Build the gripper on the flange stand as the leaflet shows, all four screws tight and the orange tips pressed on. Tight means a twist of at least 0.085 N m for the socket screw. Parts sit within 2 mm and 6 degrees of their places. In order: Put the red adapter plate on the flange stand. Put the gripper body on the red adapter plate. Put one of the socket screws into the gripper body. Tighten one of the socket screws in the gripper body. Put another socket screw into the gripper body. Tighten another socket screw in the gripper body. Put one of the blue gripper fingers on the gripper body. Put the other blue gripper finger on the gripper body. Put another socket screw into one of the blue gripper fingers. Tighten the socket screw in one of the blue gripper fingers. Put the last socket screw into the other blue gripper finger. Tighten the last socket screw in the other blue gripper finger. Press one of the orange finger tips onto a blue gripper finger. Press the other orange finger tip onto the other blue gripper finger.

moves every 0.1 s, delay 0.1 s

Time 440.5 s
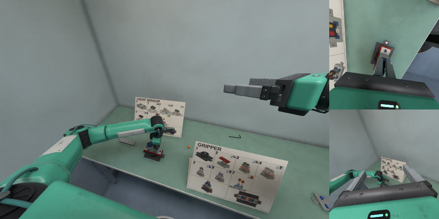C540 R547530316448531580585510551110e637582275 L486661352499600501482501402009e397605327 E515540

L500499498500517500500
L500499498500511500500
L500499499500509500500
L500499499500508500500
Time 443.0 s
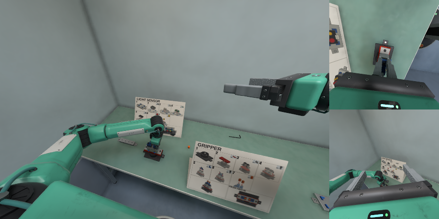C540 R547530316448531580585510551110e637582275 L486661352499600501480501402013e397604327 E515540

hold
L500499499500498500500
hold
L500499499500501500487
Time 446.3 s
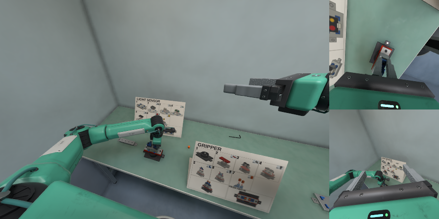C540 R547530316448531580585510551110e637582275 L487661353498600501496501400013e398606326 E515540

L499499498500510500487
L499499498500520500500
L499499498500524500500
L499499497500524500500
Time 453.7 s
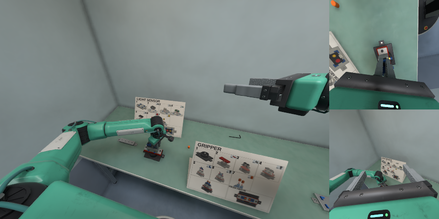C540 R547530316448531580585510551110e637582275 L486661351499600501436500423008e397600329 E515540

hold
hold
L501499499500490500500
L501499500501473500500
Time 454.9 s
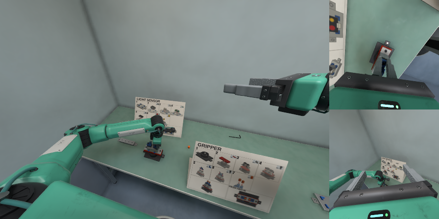C540 R547530316448531580585510551110e637582275 L487661353498600500496500400013e398605327 E515540

L499499498500515500500
L499499498500522500500
L499499498500524500500
L500499498500520500500
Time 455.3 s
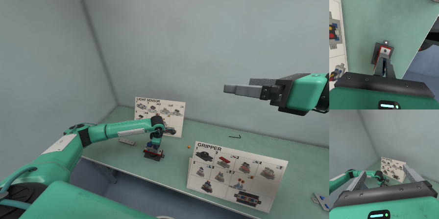C540 R547530316448531580585510551110e637582275 L486661352498600501478500402009e398604328 E515540

L500499499500514500500
L500499499500510500500
L499499499500508500500
L499499499500508500500
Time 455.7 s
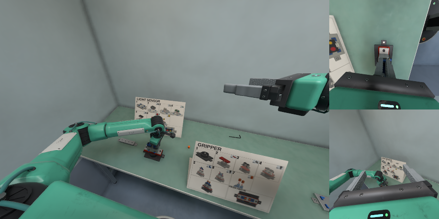C540 R547530316448531580585510551110e637582275 L486661352498600501457500410008e398602328 E515540

L499499499500508500500
L500499499500508500500
L500499499500508500500
L499499499500508499500
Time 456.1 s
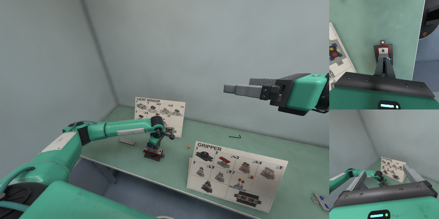C540 R547530316448531580585510551110e637582275 L486661352498600501447500415008e397601329 E515540

L499499499500508499500
L499499499500508500500
L499499499500509501500
L500499499500498500500
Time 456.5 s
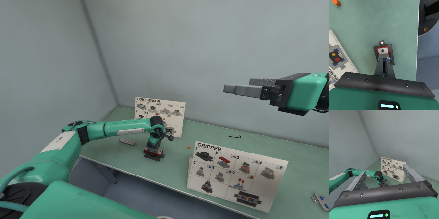C540 R547530316448531580585510551110e637582275 L486661352499600501437500422008e397600329 E515540

hold
hold
hold
hold
L499499499500500500514
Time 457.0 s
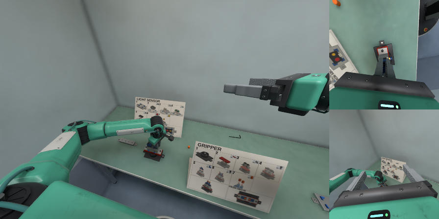C540 R547530316448531580585510551110e637582275 L486661351499600500439500421008e397600329 E515540

L499499499500500500505
hold
hold
L500499499500496500500
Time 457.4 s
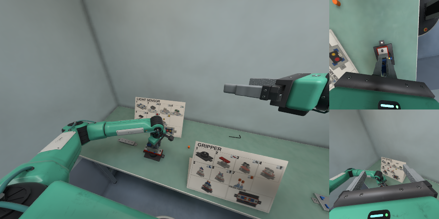C540 R547530316448531580585510551110e637581275 L486661352499600500439500421013e397600329 E515540

L501499500501481500500
L501499501501466500500
L500499501501459500500
L500499502500462500500
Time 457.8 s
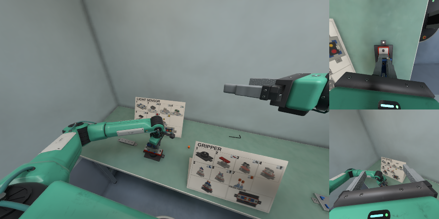C540 R547530316448531580585510551110e637582275 L486661352499600501461500408013e397602328 E515540

L500500500500477500500
hold
L500499499501499500500
hold
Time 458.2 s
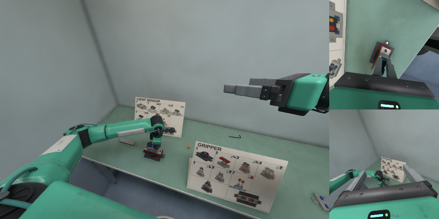C540 R547530316448531580585510551110e637582275 L486661353499600500496500400013e398605327 E515540

hold
L500499498500510500487
L500499498500519500500
L499499498499523500500
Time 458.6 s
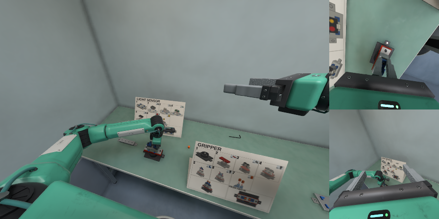C540 R547530316448531580585510551110e637582275 L486661353499600501491501400010e398604327 E515540

L499499498499524500500
L499499498500524500500
L499499498500523500500
L499499499500518500500
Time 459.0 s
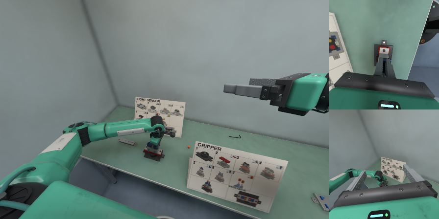C540 R547530316448531580585510551110e637582275 L486661352499600500458500409008e397602328 E515540

L499499499500512499500
L499499499500508499500
L499499499500508500500
L499499499500508501500
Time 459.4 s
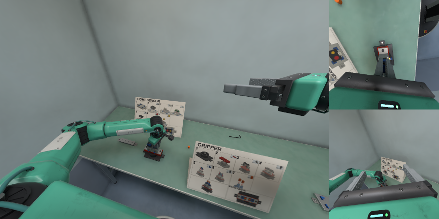C540 R547530316448531580585510551110e637582275 L486661352500600500440500420008e396600329 E515540

L499499499500508500500
L500499499500508500500
L500499499500497500500
hold
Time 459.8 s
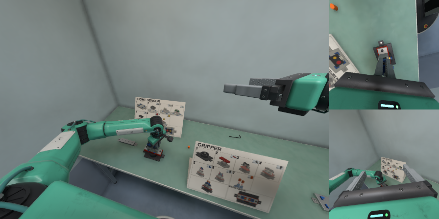C540 R547530316448531580585510551110e637582275 L486661351499600500432500427008e396600329 E515540

hold
hold
hold
L500499499500500500514
L500499499500500500505
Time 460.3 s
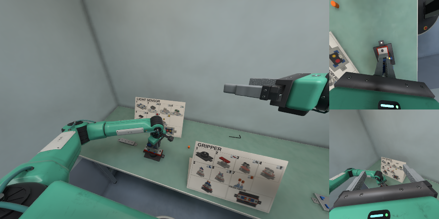C540 R547530316448531580585510551110e637582275 L486661351499600500436499423008e397600329 E515540

hold
hold
hold
hold
L500499499501490500500
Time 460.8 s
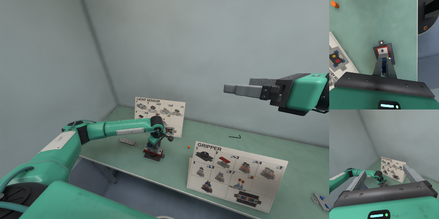C540 R547530316448531580585510551110e637582275 L486661351499600500436499423013e397600329 E515540

L500499501501473500500
L501499501501460500500
L501500502500455500500
L500500501500465500500
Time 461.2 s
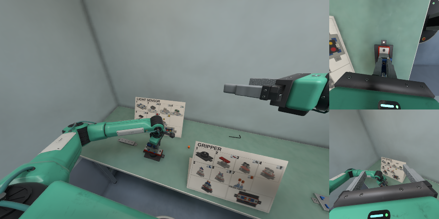C540 R547530316448531580585510551110e637582275 L486661352499600500465500406013e397602328 E515540

L500499500501482500500
hold
L500499499500500500500
hold
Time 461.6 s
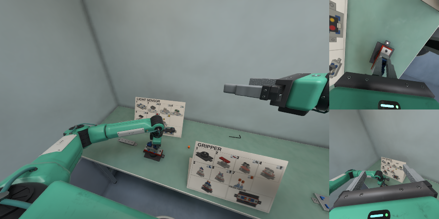C540 R547530316448531580585510551110e637582275 L486661353499600501496501400013e398604327 E515540

hold
L500499498500510500487
L500499498500519500500
L499499498500524500500
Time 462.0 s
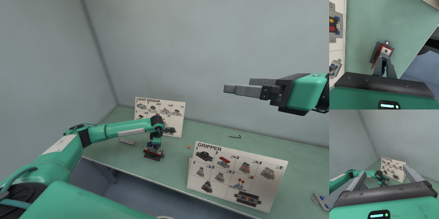C540 R547530316448531580585510551110e637582275 L486661352499600500491500400009e398604327 E515540

L499499498500523500500
L499499499500518500500
L499499499500512500500
L499499499500509500500
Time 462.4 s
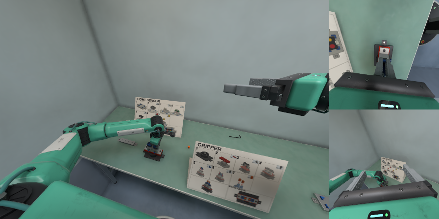C540 R547530316448531580585510551110e637582275 L486661352499600500461500408009e397602328 E515540

L499499499500508500500
L499499499500508500500
L499499499500508500500
L500499499500508500500
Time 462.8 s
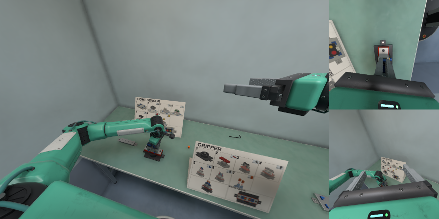C540 R547530316448531580585510551110e637582275 L486661352499600500450499413008e397601329 E515540

L500499499500508500500
L500499499500508500500
L499499499500508500500
L499499499500508500500
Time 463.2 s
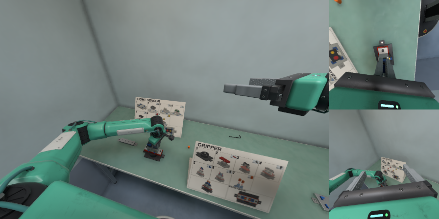C540 R547530316448531580585510551110e637582275 L486661352499600500440499420008e397600329 E515540

L499499499500508500500
L500499499500508500500
L500499499500499500500
hold
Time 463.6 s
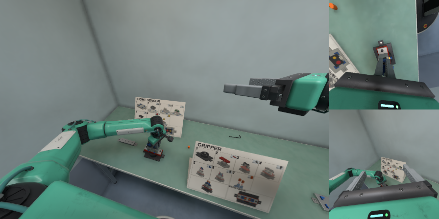C540 R547530316448531580585510551110e637582275 L486661351498600500432499427008e397599329 E515540

hold
hold
hold
L499499499500500500515
L500499499500500500505
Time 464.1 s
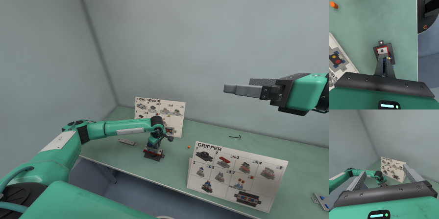C540 R547530316448531580585510551110e637582275 L486661351498600500435499424008e397600329 E515540

hold
hold
L499499499500497500500
L500499500501481500500
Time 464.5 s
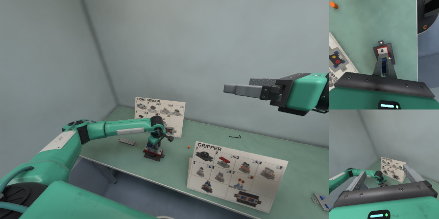C540 R547530316448531580585510551110e637582275 L486661351498600500435499424013e397600329 E515540

L501500501501464500500
L501500502501455500500
L500499502501457500500
L500499500501473500500
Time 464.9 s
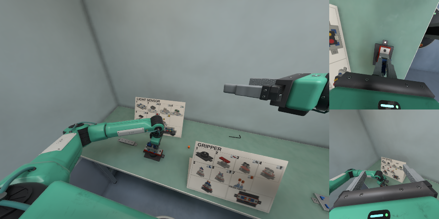C540 R547530316448531580585510551110e637582275 L486661353499600500480500402013e397603328 E515540

L500500499500490500500
L500499499500498500500
hold
hold
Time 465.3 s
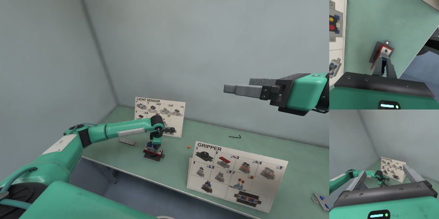C540 R547530316448531580585510551110e637582275 L486661353499600500497500400013e398604327 E515540

L500499499500510500487
L500499498500520500500
L499499498500524500500
L499499498500523500500
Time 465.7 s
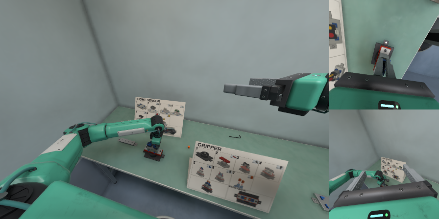C540 R547530316448531580585510551110e637582275 L486661352498600500479500402009e398603328 E515540

L499499498500518500500
L499499499500512500500
L499499499500509500500
L500499499500508500500
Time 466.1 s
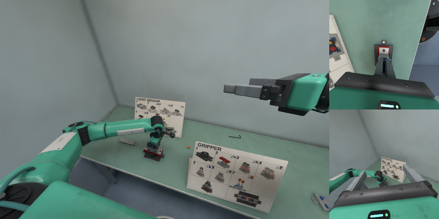C540 R547530316448531580585510551110e637582275 L486661352498600500457500410008e397602328 E515540

L500499499500508500500
L500499499500508500500
L499499499500508500500
L499499499500508500500
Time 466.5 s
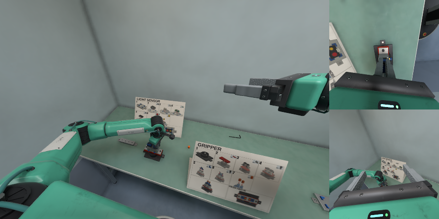C540 R547530316448531580585510551110e637582275 L486661352498600500447499415008e397601329 E515540

L499499499500508500500
L499499499500508500500
L500499499500508500500
L500499499500508500500
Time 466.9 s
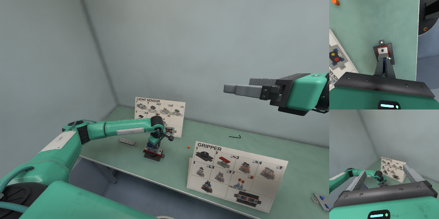C540 R547530316448531580585510551110e637582275 L486661352498600500437499422008e397600329 E515540

L500499499500499500500
hold
hold
hold
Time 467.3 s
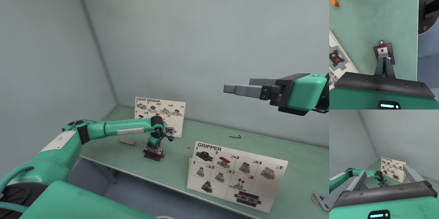C540 R547530316448531580585510551110e637582275 L486661352498600500437499422008e397600329 E515540

hold
L499499499500500500515
L499499499500500500505
hold
L500499499
L500499499500497500500
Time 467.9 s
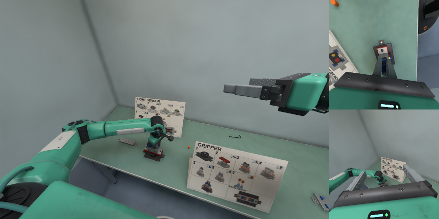C540 R547530316448531580585510551110e637582275 L486661352498600500437499422013e397600329 E515540

L501499500501482500500
L501499501501466500500
L501500501501457500500
L501500501501459500500
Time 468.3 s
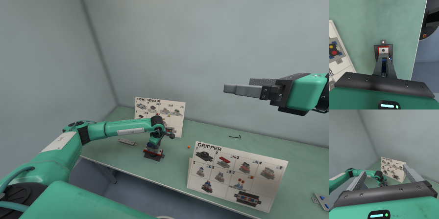C540 R547530316448531580585510551110e637582275 L486661352498600500458499409013e397601329 E515540

L500499500501474500500
L500499500500490500500
hold
L500499499
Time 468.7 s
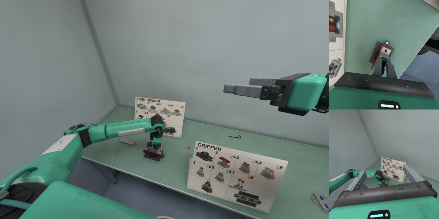C540 R547530316448531580585510551110e637582275 L486661353498600500496500400013e398604327 E515540

L499499498501502500487
L499499498500510500500
L499499498500518500500
L500499498500523500500
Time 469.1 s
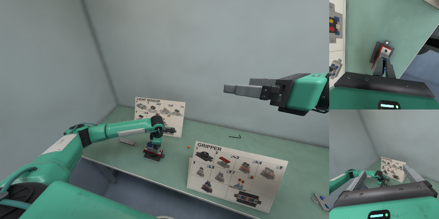C540 R547530316448531580585510551110e637582275 L486661352498600500491500400009e398604327 E515540

L500499498500523500500
L499499499499518500500
L499499499500512500500
L499499499500509500500
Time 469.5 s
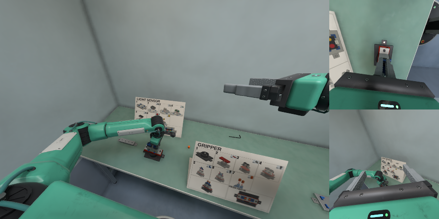C540 R547530316448531580585510551110e637582275 L486661352498600500461499408009e398602329 E515540

L499499499500508500500
L499499499500508500500
L499499499500509500500
L499499499500514500500
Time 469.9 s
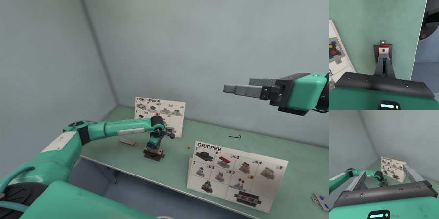C540 R547530316448531580585510551110e637582275 L486661352498600500450499413008e397601329 E515540

L499499499500519500500
L500499499500517500500
L500499499500512500500
L500499499500495500500
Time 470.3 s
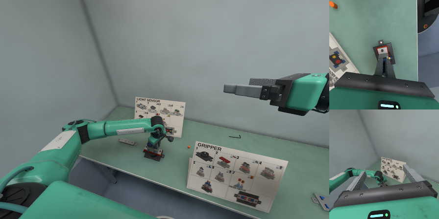C540 R547530316448531580585510551110e637582275 L486661352498600500432499426008e397599330 E515540

hold
hold
hold
hold
L499499499500500500514
